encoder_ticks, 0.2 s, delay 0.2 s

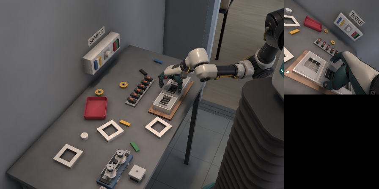R joints -16 24 126 -6 -84 52, 340 -368 79, 0 0 -100, 77 -64 0, 73, tips 16 4 125, 24 91 125, 7 93 126, -10 40 66, -22 39 60. Torso joints 440. Base. Camera 665 672 1042, -13 -72 -68, -98 18 0
1863,2321,3483,1984,1093,2634,73,16,4,125,24,91,125,7,93,126,-10,40,66,-22,39,60,440,0,0,2048

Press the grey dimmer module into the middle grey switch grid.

1984,2154,3426,1857,1037,2536,67,15,5,125,24,89,125,7,88,126,-10,40,66,-21,39,60,440,0,0,2048
